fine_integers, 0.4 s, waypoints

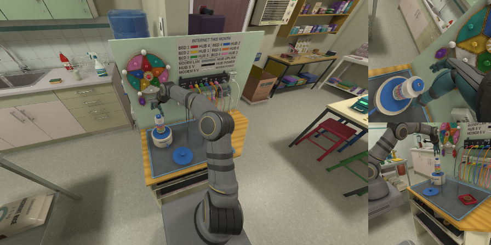R 629 106 291, 0 0 -100, 87 49 0, 81, tips 13 -10 103, 18 89 104, 3 88 105. Base. Head -18 44. Camera 18 133 767, 68 -22 -69, -31 -95 0
62948,10579,29111,15785,27146,21,8060,1278,-1012,10328,1789,8906,10425,334,8824,10532,0,0,0,-3147,7678

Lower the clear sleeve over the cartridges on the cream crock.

62676,10012,29518,16133,26790,54,7013,1270,209,10409,1790,8161,10524,350,8069,10505,-2,7,1,-3127,7682
